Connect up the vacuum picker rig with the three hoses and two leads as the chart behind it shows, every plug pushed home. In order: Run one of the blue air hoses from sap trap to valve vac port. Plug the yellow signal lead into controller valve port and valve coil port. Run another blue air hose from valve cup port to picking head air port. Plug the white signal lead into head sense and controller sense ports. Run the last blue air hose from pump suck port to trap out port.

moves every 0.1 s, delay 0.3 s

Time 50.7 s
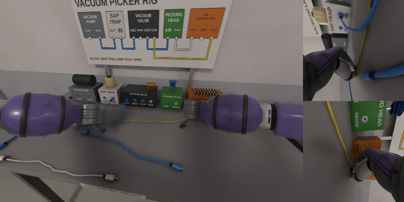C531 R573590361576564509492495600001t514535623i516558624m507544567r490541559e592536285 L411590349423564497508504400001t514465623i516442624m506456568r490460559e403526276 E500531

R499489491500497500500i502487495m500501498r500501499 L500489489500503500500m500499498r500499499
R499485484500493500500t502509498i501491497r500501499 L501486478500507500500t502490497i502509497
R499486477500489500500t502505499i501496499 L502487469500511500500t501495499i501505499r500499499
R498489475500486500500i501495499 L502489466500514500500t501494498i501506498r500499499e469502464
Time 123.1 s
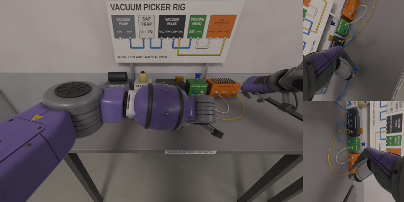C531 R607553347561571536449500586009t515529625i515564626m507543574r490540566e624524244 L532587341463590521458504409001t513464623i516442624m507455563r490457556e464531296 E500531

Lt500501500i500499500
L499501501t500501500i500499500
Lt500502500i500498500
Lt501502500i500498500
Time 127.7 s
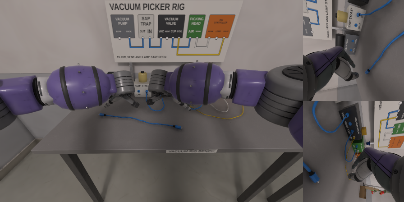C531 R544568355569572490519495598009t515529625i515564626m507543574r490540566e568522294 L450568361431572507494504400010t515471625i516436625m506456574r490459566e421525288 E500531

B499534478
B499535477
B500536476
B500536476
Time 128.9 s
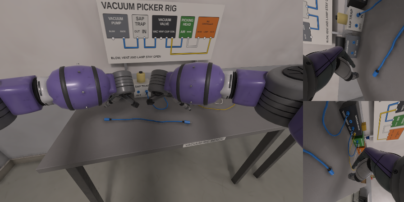C531 R545568355569572490519495598009t515529625i515564626m507543574r490540566e568522294 L450568361431572507494504400010t515471625i516436625m506456574r490459566e421525288 E500531

hold
hold
hold
hold
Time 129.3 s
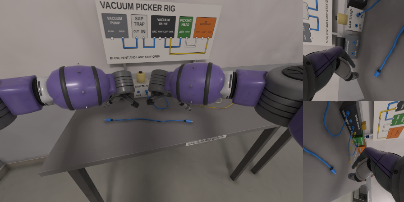C531 R545568355569572490519495598009t515529625i515564626m507543574r490540566e569523294 L450568361431572507494504400010t515471625i516436625m506456574r490459566e421525289 E500531

hold
hold
R500508500500498499500 L500508496500498502500
R500518499499496497500 L500518491500496503500
R500527499499496495500 L501528489501495504500
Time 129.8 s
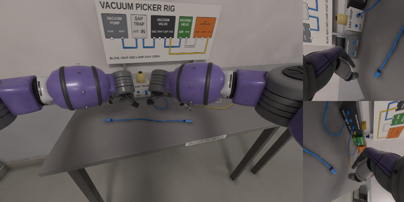C531 R545568355569572490519495598009t515529625i515564626m507543574r490540566e569522294 L450568361431572507494504400010t515471625i516436625m506456574r490459566e421525288 E500531

R499532500499496494500 L500532490501495506500
R499536500499497495500 L500536493500497506500
R500536500500499496500e492517502 L501535498500498504500e510516504
R500526500500500498500 L500526500e508510503
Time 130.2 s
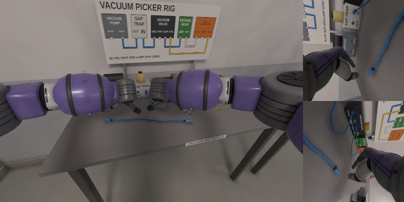C531 R545575355572569492515496599009t515529625i515564626m507543574r490540566e568526295 L450575357428569504498504400010t515471625i516436625m506456574r490459566e422529289 E500531

R500514500 L500514500
R500507499 L500507499
R500504500 L500505500
L500503500
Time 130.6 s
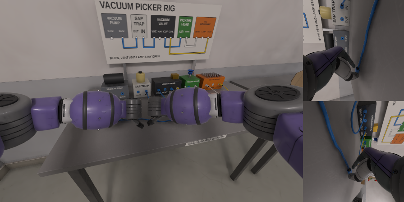C531 R545588355576564493512495599009t515529625i515564626m507543574r490540566e565533295 L450588356423564502501504400010t515471625i516436625m506456574r490459566e427536291 E500531

hold
Lt503500500
Rt503499500
Rt503501500i500499500 Lt503499500
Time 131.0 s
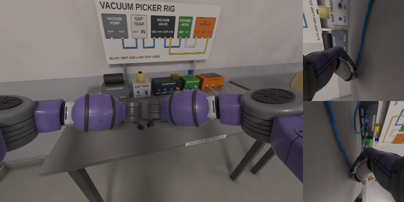C531 R545590355576564493512496599009t513530624i515564626m507543574r490540566e565534296 L450590356423564502502505400009t513470624i515436625m506456574r490459566e427537291 E500531

Rt504502500 Lt502494499i500505499m500500499r500500499
Lt503490498i501509498m500500497r500500497
Rt505502500 Lt503488497i502511497
Rt503504500i500496500 Lt503490497i502509497m500500497r500500497
Rt503506500i501494500 Li501509497m500500497r500500497
Rt502506500i501494500 Lt502492498m500500497
Rt502506500i501493500 Lm500500497r500500497
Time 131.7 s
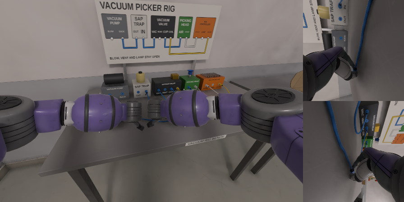C531 R545590355576564493512496599008t513530624i515563626m507543574r490540566e565534296 L450590356423564502502505400003t514466623i516440625m506456572r490459564e427537291 E500531

Rt502503499i501495499 Lm500500497
Rt502507498i501492497m500500499r500500499 Lm500500497r500499497
Rt502512496i502488495m500500497r500500497
Rt502513496i502487495 Lm500500497r500499498
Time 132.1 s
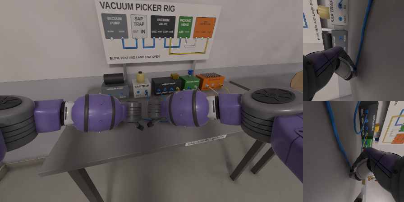C531 R545590355576564493512495599003t513533625i515559627m507543574r490540566e565534296 L450590356423564502502505400001t514464623i516440625m506456569r490459561e427537291 E500531

Rt502513496i502486495m500500497r500500497
Rm500500497r500500497 Lm500499498r500499498
Rm500500497
Rm500500497r500500497
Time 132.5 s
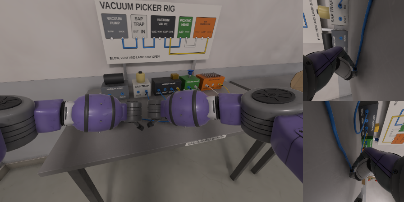C531 R545590355576564494512495599002t514534624i516558626m507543572r490540564e565534296 L450590356423564502502505400001t514464623i516440625m506456565r490458558e427537291 E500531

hold
R500500499t503515495i503484494m500500497r500501497 L500500500t502490497i502511496
R500492499499499500500t503520493i504478491m500500497 L500491500499502500500t503485495i503517494
R500480500500496500500t503521492m500500497r500501498 L501480500500504500500t502484494i503518493
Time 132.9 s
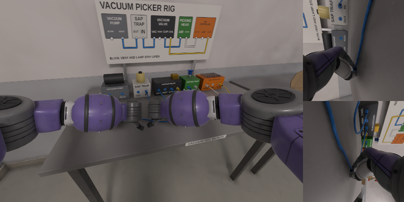C531 R545590355576564494512495599002t514535624i516558626m507544568r490540560e565534296 L450590356423564502502505400002t514464623i516440625m506455563r490457556e427537291 E500531

R498468499500491500500t502515495i502484494m500500497r500501498 L502468499500509500500t502489496i502512496m500500499
R497462498500485500500t503510497i500489496m500501498 L503462498500515500500t501494498i501506498r500499500
R496466498500482500500r499501499e523475491 L503466497500518500500e476479488
R496473498500482500500m500501499e523478490 L503473497500518500500t501492498i501507498e478480487
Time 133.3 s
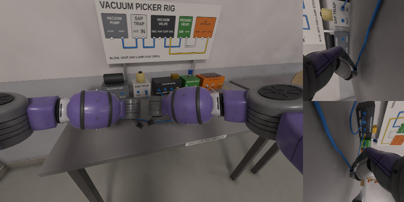C531 R544585355577564497508495600001t513535624i518557626m507544565r490542557e566532295 L450585356423564505497504400001t514464623i516441624m506455563r490457556e425535290 E500531

R497478499500482500500i501490497e522484490 L503478498500518500500t501490497i501510497
R497480499500482500500e524487490 L503480499500518500500t501493498i501507498
R498487498499487500500e517492491 L502487499500514500500t501493498i501508497
R499492499500492500500e511495494 L501492499500508500500i501507498
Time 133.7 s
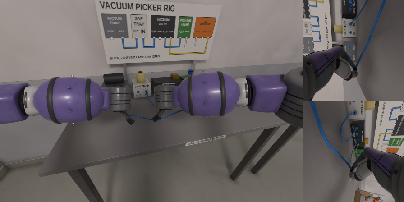C531 R543572355575564514485495599002t514534624i516557626m507545563r490543556e576522292 L452572355427564522474504403002t514465623i516441625m506455562r490456556e416526286 E500531

R499497500500496500500e505497497 L501497500500504500500
hold
hold
hold
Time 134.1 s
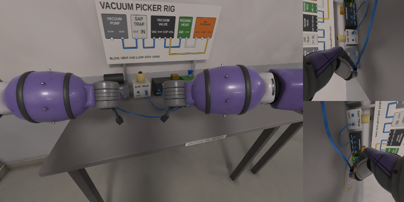C531 R542566355571564530465496594003t514534624i516558626m507545562r489543556e583518288 L453566355432564537455504411002t514465623i516441625m506455562r490456556e409523281 E500531

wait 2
B504499505
B516499518
B532498536
B545498550
B551498556
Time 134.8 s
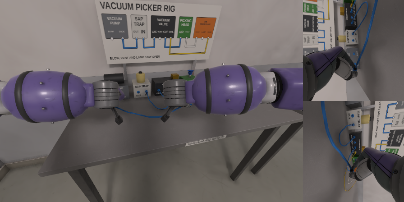C531 R542566355571564530464496593003t514534624i516558626m507545562r489543556e583518289 L453566355433564538454504411002t514465623i516440625m506455562r490456556e408523281 E500531

B549499554
B540499544
B524499527
Rt501511497i502489496
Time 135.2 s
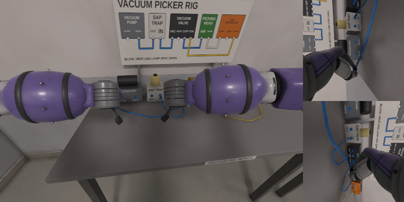C531 R542566355571564530464496593003t514534624i516558626m507545562r489543556e583518288 L453566355433564538454504411002t514465623i516440625m506455562r490456556e408523280 E500531

hold
hold
hold
R500501502
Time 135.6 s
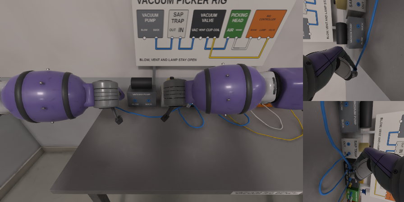C531 R542566355571564530465496593003t514534624i516558626m507545562r489543556e583518287 L453566355433564538454504411002t514465623i516440625m506455562r490456556e409522280 E500531

L500500500
hold
hold
hold
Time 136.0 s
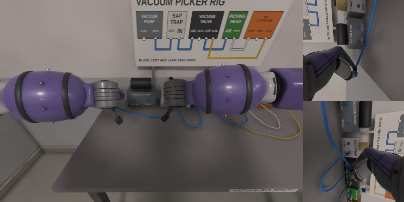C531 R542566355571564530464496593003t514534625i516557626m507545562r489543556e584518288 L453566355433564538454504411002t514465623i516440625m506455562r490456556e409523280 E500531

hold
hold
hold
hold
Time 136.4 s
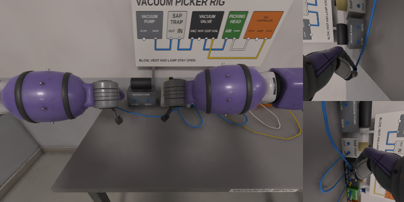C531 R542566355571564530464496593003t514534625i516557626m507545562r489543556e584518288 L453566355433564538454504411002t514465623i516440625m506455562r490456556e408523280 E500531

R498500501500496500500 L505500501500503500500
R496500502500492500500 L510501502500507500500
R494501503500487500500 L516501502500512501500
R492502503499483499500 L520501503500515501500
R492502504499482499500 L522501504499517500500
R492501505500482500500t502513496i502489496 L522502505499517500500
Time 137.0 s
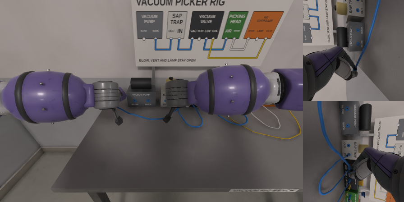C531 R540566356568564536457496590003t514534625i516557626m507545562r489543556e585518287 L456566356436564543448504415002t514465623i516440625m506455562r490456556e409523280 E500531

R491502505500481500500t502515495i502487495e515501491 L522502505500516500500i501508497
R492502505500481500500t502513496i501489496e513499491 L522502504500517500500t501494498e501497500
R492502505499482500500t503515496i502487496 L521502504499517500500i501507498e501496500
R492503505499481500500t503516495i503485495 L522502505499517500500t501492498i501508498
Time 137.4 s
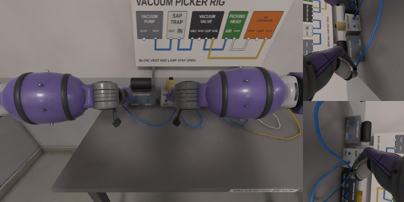C531 R536567358557563552434497575003t514534624i516557626m507545562r489543556e591519285 L466567359447563557429503430002t514465623i516441625m506455562r490456556e408524280 E500531

R492505505499481500500t503518494i503482493 L522504505499516500500t502489497i502509497
R493505505499482500500t504520493i503480492 L521504505500516500500t502487496i502511496
R492505506499482500500t504522492i503478491 L521505505500517500500t502485495i502513495
R492505506500481500500 L521506506500517501500t503484494i502515494
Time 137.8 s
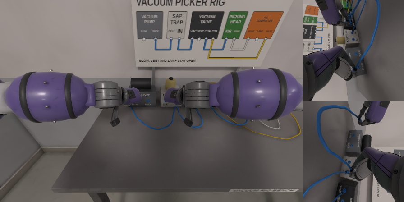C531 R532568361541564566416498554002t514534624i517558626m507545562r489543556e596519281 L476568361462564567414502450003t513466624i516441625m506455562r490456556e409523281 E500531

R492506506500481500500 L521506506499516501500t504482493i503517493
R493508506499482500500t506522492 L521507506499516500500
R491511506499482500500e486477504 L521510506499517500500
R491513507499482500500e475469508 L519514507500516500500t503483494
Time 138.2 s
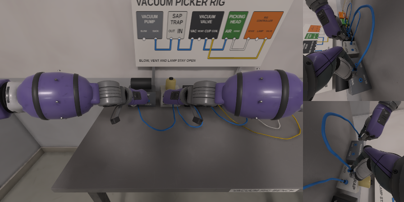C531 R528570364522564574404499529001t512535624i518557626m507545562r489543556e598519279 L486570364479564574404500473001t513465623i516442624m506455562r490456556e411523282 E500531

R495512507500488500500e476476508 L514513506500511500500t503486495i501514494
R499510506501494500500 L508512504500506500500t503488496i501512495
R499508501500497500500t506516495i501485494 L504508501t503494499i500506498
R499504500t505510497i500490496r500501500
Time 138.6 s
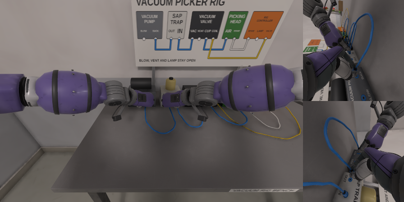C531 R524575367502565576400500503001t513535624i517557626m507545562r489543556e593511281 L495575367496564577400500496001t513464623i517442625m506455562r490456556e417520285 E500531

Rt505511497 L500501500
Lt501492498
hold
hold
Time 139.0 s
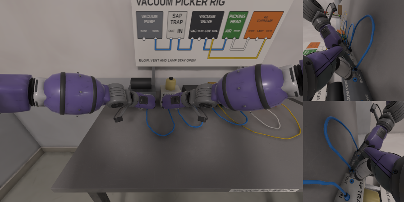C531 R523578368499564577400500499002t515534625i516557626m507545562r489543556e588509283 L497578367499564577400500499003t514466624i516441625m506455562r490456556e420520287 E500531

hold
R501505509t501512497i502490497 L499506508
R501509518 L499512517
R500508523 L499512522499500500500
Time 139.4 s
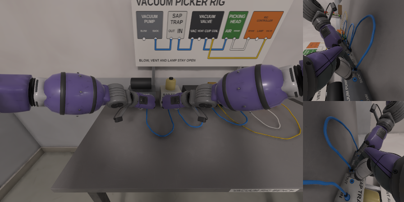C531 R523578368499564577400500499003t516534625i516557626m507545562r489544556e588509283 L497578368499564577400500499003t514465624i516441625m506455562r490456556e420520287 E500531

R500505522e477502511 L500507522
R501502517t501510497e486506508 L499499519501500500500t502491497i501508498e541472505
R501501513t501511496i501488496e491506506 L498496515t502489496i501509497e523491503
R499500508t501510497i501489497e494504504 L497501508t502487496i501511496
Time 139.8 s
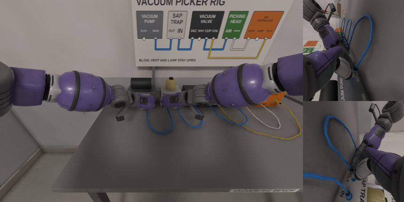C531 R523581375499564577400500499003t516534625i516558626m507545562r489544556e580507286 L497582374499565576400500499003t514465624i516441625m506455562r490456556e427517289 E500531

R499500504e498503502 L499500504t502493498i501507498
R500499502t501511497i502490497e500502501 L501500502
R501500502e500501501 L500500502e499504501
R501500502e499502502 L500501502t501493498
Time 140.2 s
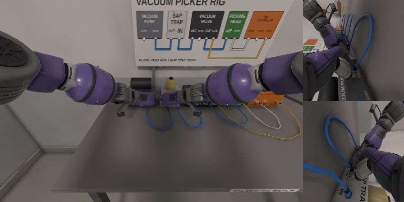C531 R523581380499564576400500499003t515534625i516558626m507545562r489544556e575509289 L496582380500564576400500499002t514465624i516441625m506455562r490456556e440509291 E500531

R500500502t501513496i501488496e500502501
R500499503t501515495i501487495e501502500 L500499502
Rt501517494i502485494e501503501 L500499502
R501500503t502518493i503483493 L500499502e498502500
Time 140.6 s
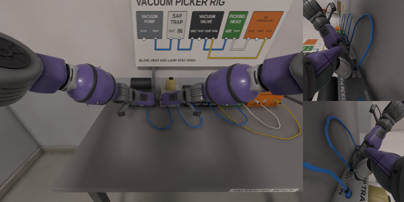C531 R523581380499564576400500499003t515534625i517557626m507545562r489544556e575510289 L496582380499565576400500499002t514465624i516441625m506455562r490456556e440510291 E500531

R501500503t502520493i503481492 L500499502t501491497i501509497
Rt502521493 L500499503t501489496i501511496
R501499503e500502501 Lt501487496i501513496
Re501503501 Lt501485495i502514495
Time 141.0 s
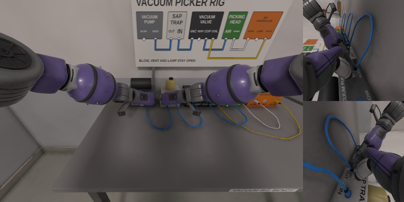C531 R523581381499564576400500499002t515534624i516557626m507545562r489544556e576511290 L496582381499565576400500499002t514465624i516441625m506455562r490456556e440510292 E500531

Lt502483494i503516494
hold
R501501503
hold
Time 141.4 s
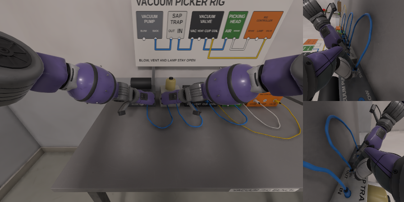C531 R523581381499564576400500499002t515534625i516556626m507545562r489544556e576511290 L496581381499565576400500499002t514465624i516441625m506455562r490456556e440510292 E500531

hold
R501500503
hold
hold
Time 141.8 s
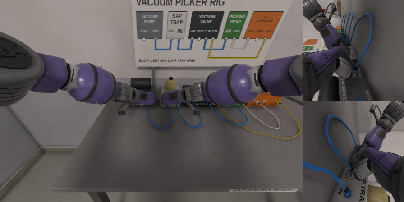C531 R523581381499564576400500499002t515534625i516556625m507545562r489544556e576511290 L496581381499565576400500499001t515465624i517442625m506455562r490456556e441510292 E500531

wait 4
L500500503
R501500504t503530487i505475488 Lt503475490i504524489e499503501
R502500505t504532485i506472486e500503501 L499499504t502472488i504526487
R502500506e499504502 Li505527487
R502500506i506472485e500505502 L499499505
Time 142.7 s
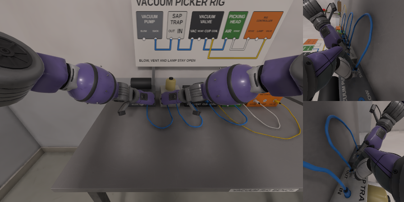C531 R523581381499564576400500499002t514534625i516556625m507545562r489544556e576511290 L496581381499565576400500499001t515465624i517442625m506455562r490456556e441510292 E500531

R502499506 L499499506t503472487
R502500507 L499499507e499504501
R502501508 L499500507e498505501
L498500507e502503502
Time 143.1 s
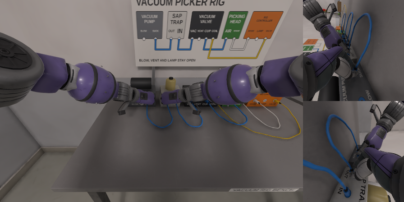C531 R523581382499565576400500499001t514535624i516556625m507545562r489544556e576512290 L496581382499565576400500499001t514464624i516442625m506455562r490456556e441510292 E500531

R503501507 L498500508
hold
hold
hold
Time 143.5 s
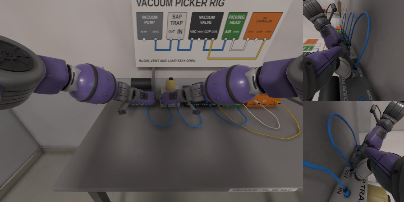C531 R523581383499565576400499499002t515534624i516556625m507545562r489544556e576513291 L496581383500565576400500500000t515464623i516442625m506455562r490456556e440512293 E500531

hold
hold
R503500508t504537481i507467482 L497501508501500500500t502468484i506531483
R503500509t505542476i508462476e499503501 L496502509501501500500t504462479i508536478
R503500510t505543475i508461475e499505502 L496502510i508537477
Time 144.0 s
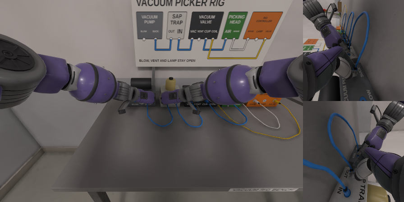C531 R523581383499565576400499499001t515534624i516556625m507545562r489544556e576513291 L496581383500565576400500500000t515464623i516442625m506455562r490456556e441511293 E500531

R504501511i508461475e499505502 L496501511501501501500t504462478e502506502
R503501511t506542476i508460473e498506503 L496501512t506461478
R503501512e498504501
Re497503502 L497501511
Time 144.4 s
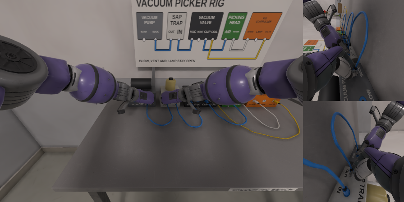C531 R523581383499565576400499499000t515536624i517557625m507545562r489544556e576513291 L496581383502565576400500502000t515463623i517442625m506455562r490456556e441512293 E500531

R503500509 L496500510
R502500509t505539477 L496501510
hold
hold
